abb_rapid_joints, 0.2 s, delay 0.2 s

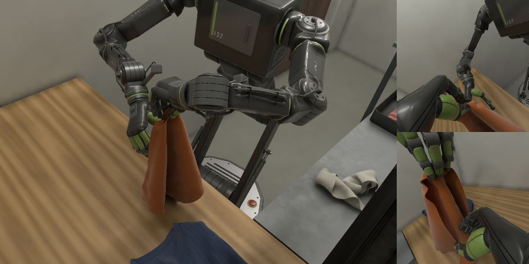R joints 51 29 -59 103 55 -46 67, 502 55 201, -15 75 -65, 98 20 0, 25, tips 15 27 124, 21 67 125, 4 67 125, -12 68 121, -28 70 109. L joints 86 24 -59 58 121 -98 -67, 523 85 353, -9 -23 -97, 33 91 -24, 0, tips 15 -39 125, 22 -50 126, 7 -50 126, -13 -47 122, -28 -49 109. Torso joints 444. Base. Camera 1126 504 964, -65 -36 -67, -57 81 11
T_ROB_R: MoveAbsJ [51.4,29.4,-59.1,102.8,54.7,-45.8,67.3], vmax, fine, tool0;
T_ROB_R: g_MoveTo 25.4;
T_ROB_R: Set_thumb [15.2,26.7,124.2];
T_ROB_R: Set_index [20.9,67.1,125.1];
T_ROB_R: Set_middle [4.2,66.9,125.1];
T_ROB_R: Set_ring [-12.3,68.2,121.3];
T_ROB_R: Set_little [-27.8,70.1,109.0];
T_ROB_L: MoveAbsJ [86.3,24.4,-59.4,58.0,121.3,-97.5,-67.0], vmax, fine, tool0;
T_ROB_L: g_MoveTo 0.0;
T_ROB_L: Set_thumb [15.0,-39.5,124.8];
T_ROB_L: Set_index [21.9,-50.3,125.7];
T_ROB_L: Set_middle [6.5,-50.3,126.3];
T_ROB_L: Set_ring [-12.8,-47.3,121.8];
T_ROB_L: Set_little [-28.0,-48.7,109.3];
Set_torso [443.9];
Set_base [0.0,0.0,0.0];

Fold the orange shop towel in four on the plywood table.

T_ROB_R: MoveAbsJ [51.4,28.1,-59.5,103.1,53.7,-46.9,68.5], vmax, fine, tool0;
T_ROB_R: g_MoveTo 25.2;
T_ROB_R: Set_thumb [15.3,26.3,124.2];
T_ROB_R: Set_index [20.9,67.2,125.1];
T_ROB_R: Set_middle [4.2,66.5,124.7];
T_ROB_R: Set_little [-27.8,69.9,109.0];
T_ROB_L: Set_thumb [19.7,-75.5,106.0];
T_ROB_L: Set_index [18.5,-29.6,116.1];
T_ROB_L: Set_middle [5.1,-38.8,120.0];
T_ROB_L: Set_little [-27.9,-48.7,109.3];
